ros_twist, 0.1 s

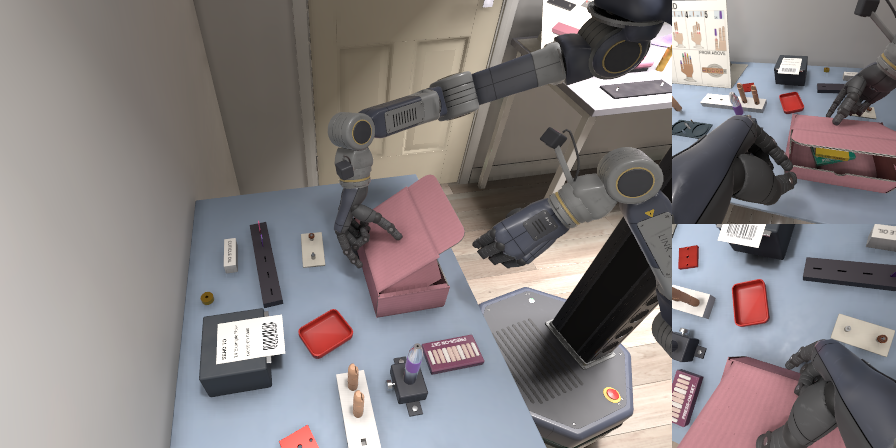R 607 -121 95, -46 62 -64, 74 -13 -66, 59, tips 15 -4 124, 15 97 125, 6 43 74, -10 40 66, -21 39 59. L 456 -11 171, 10 -52 -85, -96 -29 6, 0, tips 15 -39 124, 16 -55 125, 7 -43 74, -10 -40 66, -21 -39 59. Base. Camera 865 356 723, -24 -65 -72, -93 36 -2

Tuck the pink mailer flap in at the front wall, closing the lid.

right_twist: {linear: {x: 0.000, y: 0.000, z: 0.000}, angular: {x: 0.00, y: 0.00, z: 0.00}}
right_gripper: {position: 0.058}
right_thumb: {thumb_x: 0.000, thumb_y: 0.000, thumb_z: 0.000}
right_index: {index_x: 0.000, index_y: 0.000, index_z: 0.000}
right_middle: {middle_x: 0.000, middle_y: 0.000, middle_z: 0.000}
right_ring: {ring_x: 0.000, ring_y: 0.000, ring_z: 0.000}
right_little: {little_x: 0.000, little_y: 0.000, little_z: 0.000}
left_twist: {linear: {x: -0.049, y: -0.099, z: 0.020}, angular: {x: 0.54, y: -0.10, z: -0.73}}
left_gripper: {position: 0.000}
left_thumb: {thumb_x: 0.000, thumb_y: 0.000, thumb_z: 0.000}
left_index: {index_x: 0.000, index_y: 0.000, index_z: 0.000}
left_middle: {middle_x: 0.000, middle_y: 0.000, middle_z: 0.000}
left_ring: {ring_x: 0.000, ring_y: 0.000, ring_z: 0.000}
left_little: {little_x: 0.000, little_y: 0.000, little_z: 0.000}
cmd_vel: {linear: {x: 0.000, y: 0.000}, angular: {z: 0.00}}
